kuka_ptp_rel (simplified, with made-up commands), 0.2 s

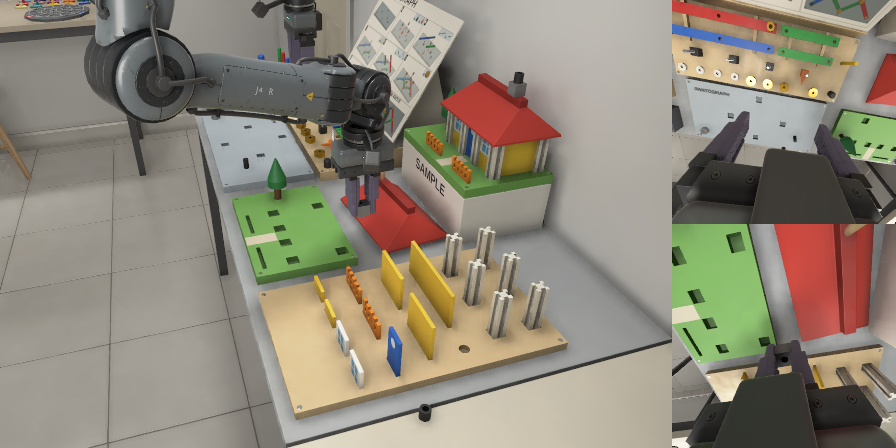R joints -15 8 -23 94 -5 -77 -62, 295 -139 82, 1 0 -100, 100 1 1, 21. L joints -22 -1 5 117 6 -94 -11, 300 280 196, 0 0 -100, 0 -100 0, 94. Torso joints 686. Base. Camera 2 -941 611, 24 80 -55, 95 -30 -1

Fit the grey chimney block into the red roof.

R: PTP_REL {A1 5.15, A2 -2.36, A3 -3.48, A4 -2.20, A5 0.58, A6 -3.77, A7 1.09}
R: GRIP(0.4)
